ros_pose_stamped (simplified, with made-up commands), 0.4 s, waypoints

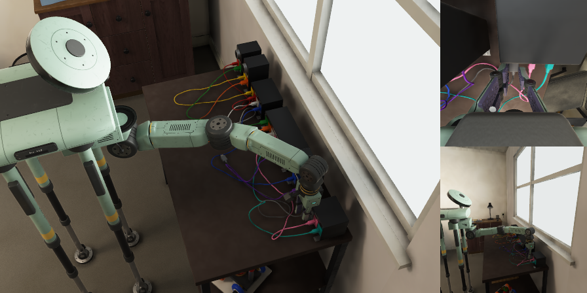R 754 -435 68, -2 -1 -100, -2 -100 1, 19. Base. Camera 239 -1173 1483, 18 61 -77, 95 -32 -3
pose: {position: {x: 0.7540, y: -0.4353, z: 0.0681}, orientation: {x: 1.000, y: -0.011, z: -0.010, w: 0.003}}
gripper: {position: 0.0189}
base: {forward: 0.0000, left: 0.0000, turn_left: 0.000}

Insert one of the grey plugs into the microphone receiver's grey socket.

pose: {position: {x: 0.7696, y: -0.4347, z: 0.0672}, orientation: {x: 1.000, y: -0.007, z: 0.002, w: 0.004}}
gripper: {position: 0.0001}
base: {forward: 0.0001, left: 0.0000, turn_left: 0.000}
